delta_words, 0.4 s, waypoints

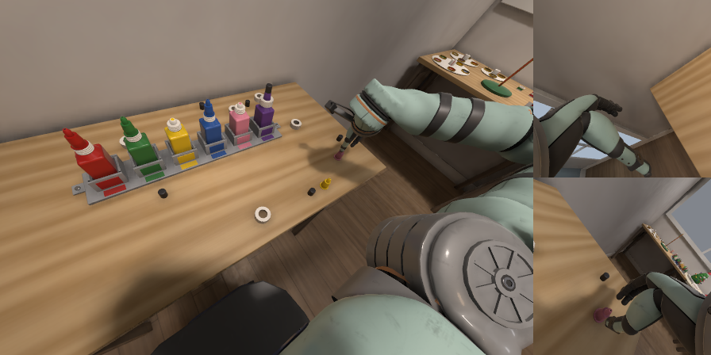R 296 350 370, 0 100 0, 74 0 68, 31, tips 12 18 105, 17 61 105, 4 61 105. L -488 122 -44, 0 100 0, 77 0 -64, 81, tips 13 10 103, 18 -89 104, 3 -90 105. Base. Camera 407, 14 83 55, 99 -17 0

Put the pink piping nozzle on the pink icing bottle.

R left 2 down 28 tipaway 0 close 8t501506500i500494500m500495500 L right 0 B500500500
